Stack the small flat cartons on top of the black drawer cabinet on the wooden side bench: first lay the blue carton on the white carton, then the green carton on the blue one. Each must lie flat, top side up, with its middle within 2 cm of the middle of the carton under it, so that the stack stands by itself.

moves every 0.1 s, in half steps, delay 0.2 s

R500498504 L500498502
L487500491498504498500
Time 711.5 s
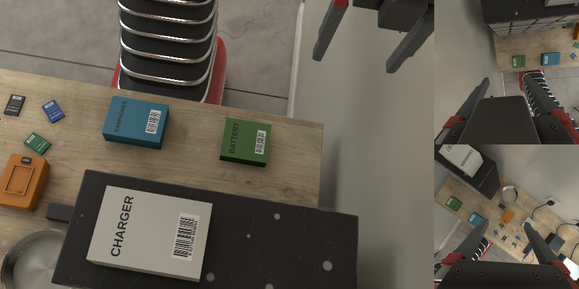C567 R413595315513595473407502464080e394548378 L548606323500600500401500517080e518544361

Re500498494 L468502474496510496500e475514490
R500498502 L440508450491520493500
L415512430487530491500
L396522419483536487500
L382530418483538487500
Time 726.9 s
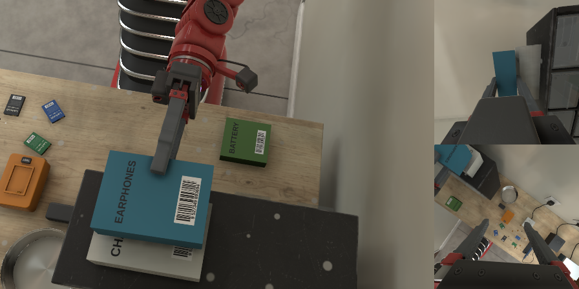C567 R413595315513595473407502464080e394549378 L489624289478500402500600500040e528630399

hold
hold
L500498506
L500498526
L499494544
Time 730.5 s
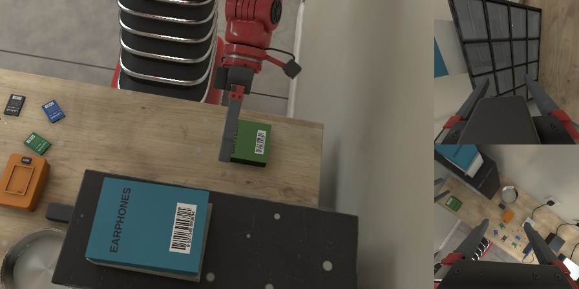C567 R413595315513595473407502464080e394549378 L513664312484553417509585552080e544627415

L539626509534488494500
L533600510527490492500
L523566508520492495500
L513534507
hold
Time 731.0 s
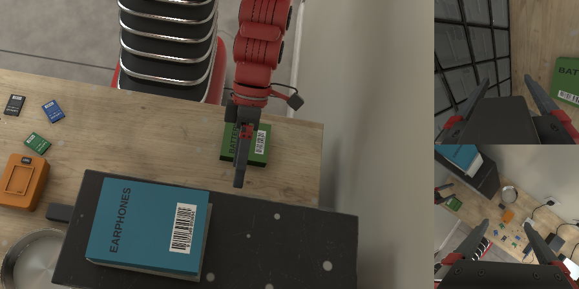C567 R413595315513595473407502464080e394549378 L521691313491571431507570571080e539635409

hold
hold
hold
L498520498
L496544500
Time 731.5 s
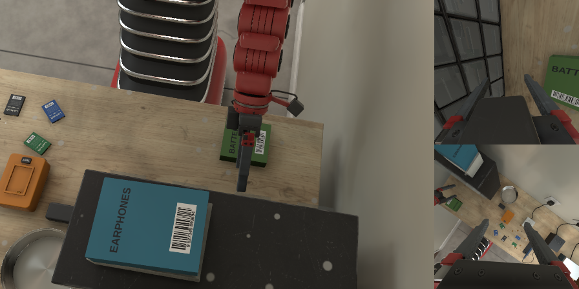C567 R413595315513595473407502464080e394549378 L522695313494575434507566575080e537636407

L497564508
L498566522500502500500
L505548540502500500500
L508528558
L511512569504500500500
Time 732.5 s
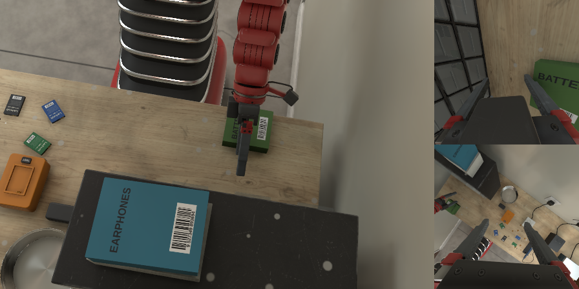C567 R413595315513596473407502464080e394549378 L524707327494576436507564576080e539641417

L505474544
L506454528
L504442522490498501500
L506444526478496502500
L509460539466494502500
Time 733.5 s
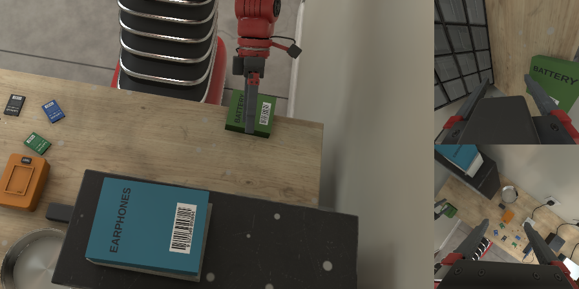C567 R413595315513596473407502464080e394549377 L528697344498562422503578562080e542641442

L516488577450488502500
L518486583448488500500
L518486589450488498500
L517486593450486496500
L517492593450486496500
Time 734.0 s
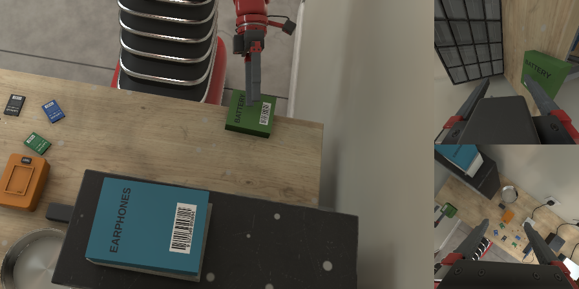C567 R413595315513596473407502464080e394549377 L531695357503535406499594535080e528651466

L516498587452486497500
L515522573460488497500
L512550559470492498500
L507574540
L504584522490498499500
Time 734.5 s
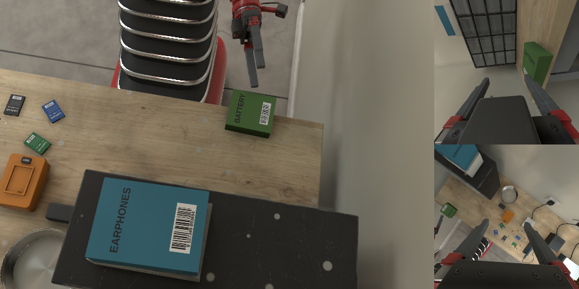C567 R413595315513595473407502464080e394549377 L533694372511508401499600508080e515657476

L501584510
L500572502
L500560500
L500542498
hold
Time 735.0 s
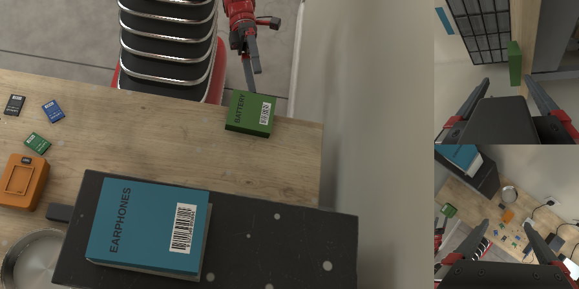C567 R413595315513595473407502464080e394549377 L534709377513499401500600499080e515665465

L500510498
hold
hold
hold
hold
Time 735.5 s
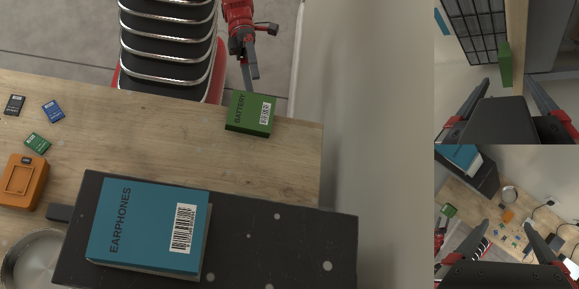C567 R413595315513595473407502464080e394549377 L534714377513500401500600500080e516667455

hold
L502498500
hold
L504498500
hold
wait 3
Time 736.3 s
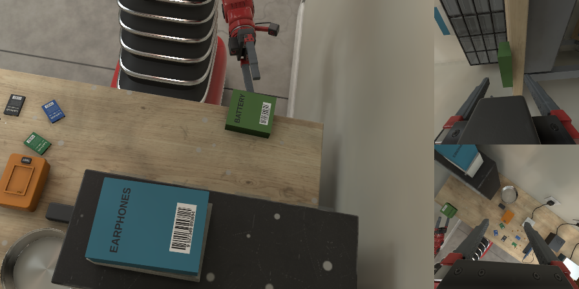C567 R413595315513595473407502464080e394549377 L534714376513500401500600500080e517667454

L499498482500502500486
L495498462500506500474
L494498446500508500500e515500437
L494498444500510502500e521498432
L497500458e520496450
Le514498471
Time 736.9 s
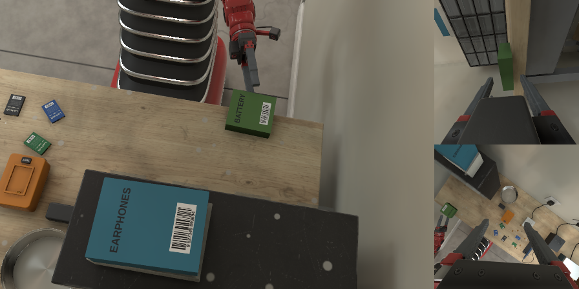C567 R413595315513595473407502464080e394549377 L534714372511500401500600500054e518667450

hold
L500498500500502500460
L500498502500502500460
L500498500500500500460
L500498500500500500466
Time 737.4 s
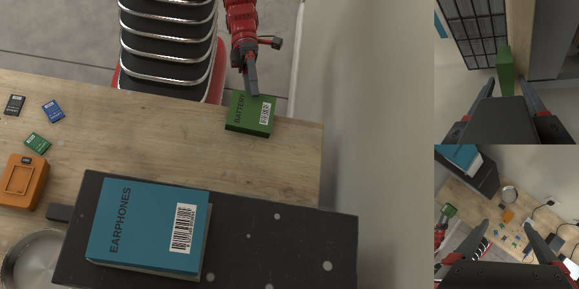C567 R413595315513595473407502464080e394549377 L534714367508500400499600500048e520666444

hold
hold
L502492500500500498500
L500482498
L500474498
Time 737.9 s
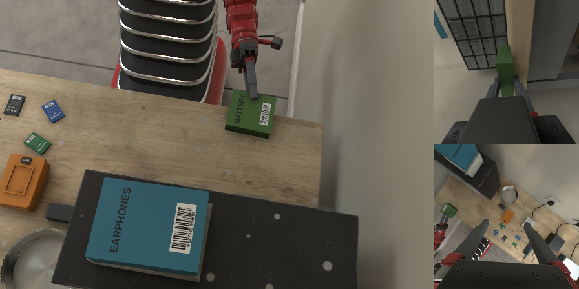C567 R413595315513596473407502464080e394549377 L534714367508500400499600500029e521666443

L498466500
L496464500
L496456494
L489440485
L486418471e486478549
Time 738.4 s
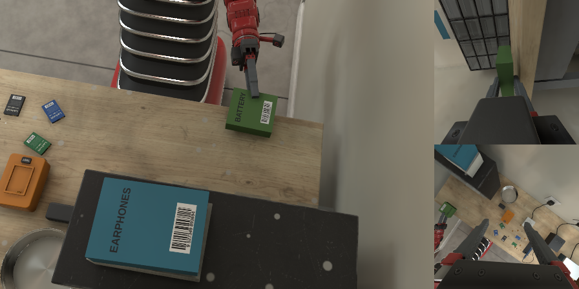C567 R413595315513596473407502464080e394549377 L534710366508500400500600500029e517666454

L477398462
L470382450
L464374442
L461366437
L461364437
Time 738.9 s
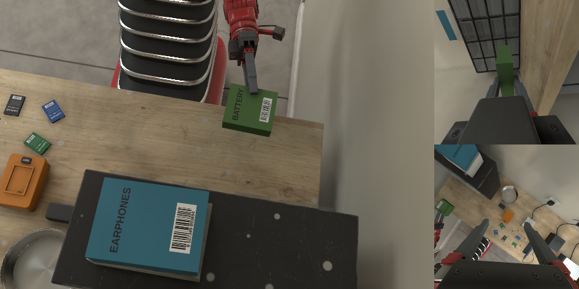C567 R413595315513596473407502464080e394549377 L530694359508501400501600501029e514662463

L463360436
L463362438
L464360440
L464360440
L464358440
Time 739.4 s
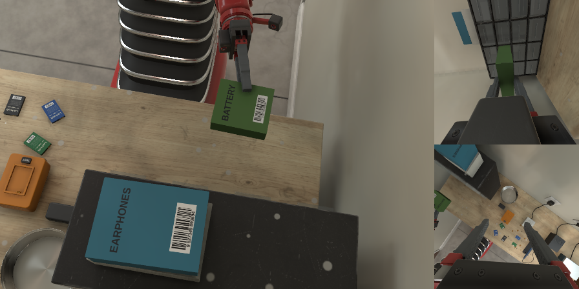C567 R413595315513596473407502464080e394549377 L523669346508501400500600501029e510656463

L464360442
L466358444
L466358446
L464358448
L460364443
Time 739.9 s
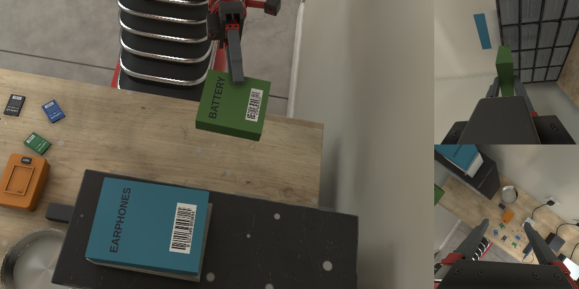C567 R413595315513596473407502464080e394549377 L516644335508500400500600500029e509651454

L455366435e470468392
L450380421e455468377
L443396410500498502500e438464368
L438416396500496502500
L432440387500492502500
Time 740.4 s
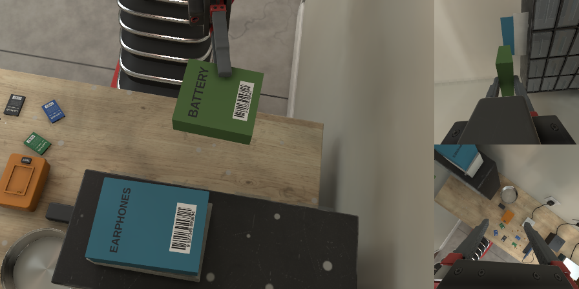C567 R413595315513595473407502464080e394549377 L508620322508500400501600500029e505645436

L429462381500492500500
L427482379500492500500
L430494391500494500500
L439500410500496500500
L456500441e448470450
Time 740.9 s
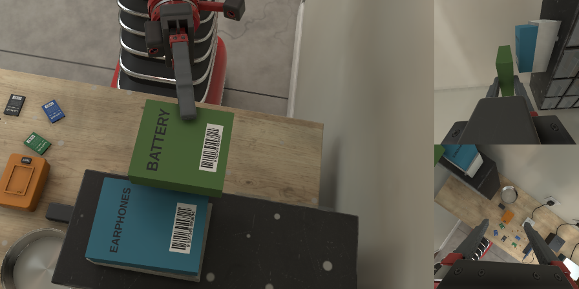C567 R413595315513595473407502464080e394549378 L496611299514500401500600500029e489638412

Le472482472
L489498489
hold
L500496500
hold
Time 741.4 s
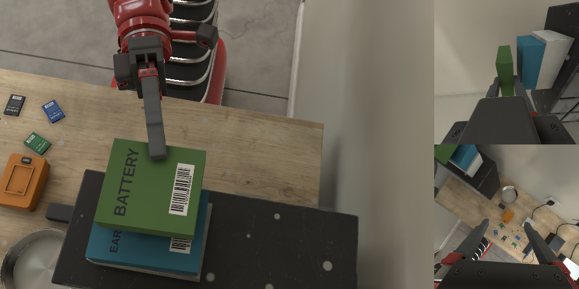C567 R412595315513595473407502464080e394549378 L490611290515500401500600500029e479633403

hold
L500508502
L500520502
L498530500
L498534500
L498528500
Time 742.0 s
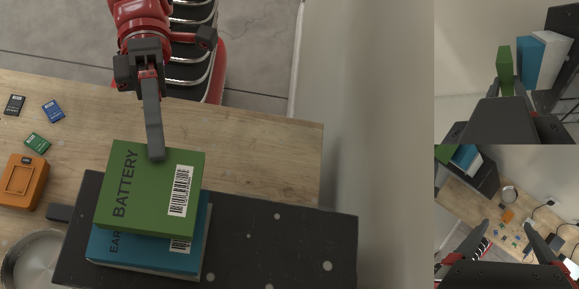C567 R413595315513595473407503464080e394549378 L489612289515500401500600500029e479633403

L498518502500502500518
hold
hold
hold
hold
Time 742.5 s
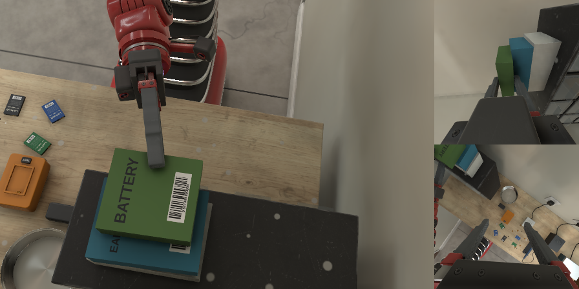C567 R413595315513595473407503464080e394549378 L489617289515500401500600500040e478635404

L507498516
L514498533
L517484545
L517466545
L510456523
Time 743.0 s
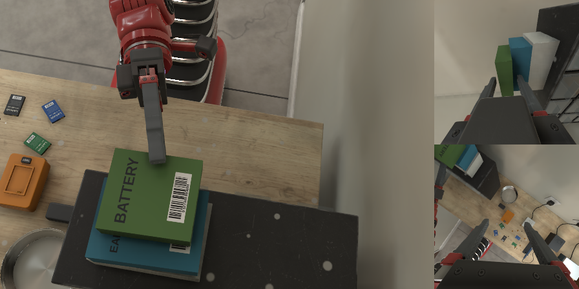C567 R412596315513596473407503464080e394549378 L490617291515500401500600500047e479635405

L504458498
L498472474
L495484464
L495494462
L495496464
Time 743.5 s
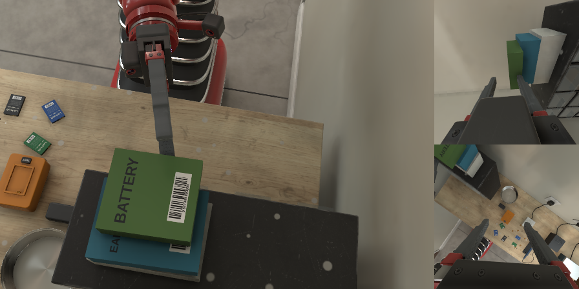C567 R413595315513595473407502464080e394549378 L491611294515499401500600499047e482635406

L498494474
hold
hold
hold
hold
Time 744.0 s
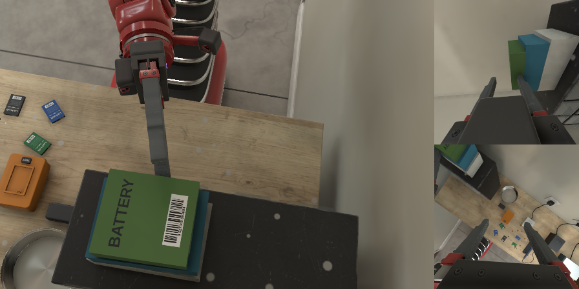C567 R413595315513595473407502464080e394549378 L490610288515500401500600500047e481633400

L502494530500500500510
L502490560500500500525e493508545
L503484600e492512579
L505476626500498500523
L505480624
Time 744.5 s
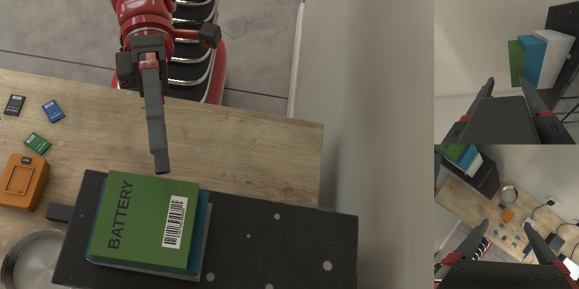C567 R413596315513596473407503464080e394549378 L490610290514500401500600500057e481634402

L506480606
L507488570
hold
hold
hold
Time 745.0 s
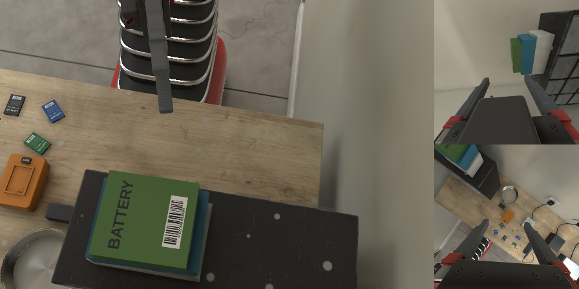C567 R413595315513596473407503464080e395549378 L490607310514500401500600501080e481636419

hold
hold
hold
hold
L500498504
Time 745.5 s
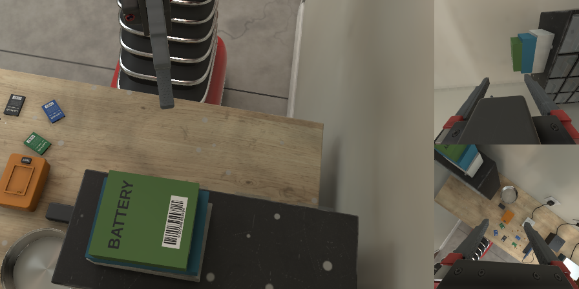C567 R413595315513595473407502464080e394549378 L491607312515500401500600500080e480635421

hold
hold
hold
hold
hold
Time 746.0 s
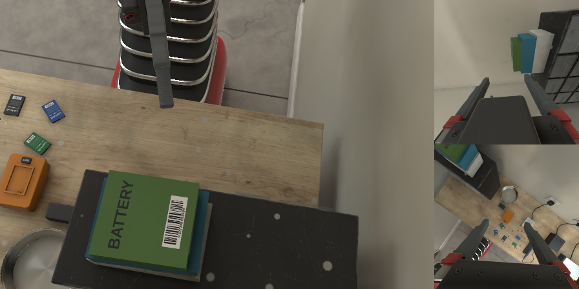C567 R413595315513595473407502464080e394549378 L490607312515500401500600500080e480635421

hold
hold
hold
hold
hold
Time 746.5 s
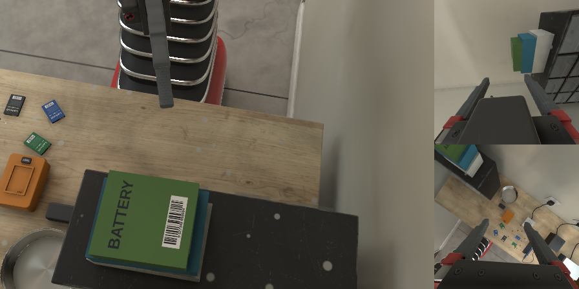C567 R413595315513595473407502464080e394549378 L490607312515500401500600500080e480635421

done
